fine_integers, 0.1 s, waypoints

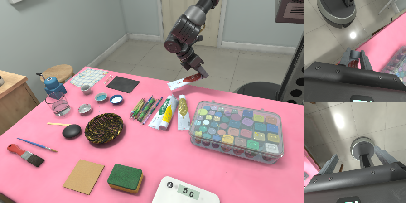R 451 69 312, 0 0 -100, 0 -100 0, 110. L 386 604 71, -52 -26 -81, -66 73 19, 29. Camera 238 1338 581, 38 -64 -66, -90 -42 -11
45119,6881,31232,31415,4,0,11000,38585,60358,7116,9719,-23270,475,2869

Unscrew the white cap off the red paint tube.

45118,6957,31191,31412,5,-4,11000,39909,65566,8362,6270,-24318,-1462,0
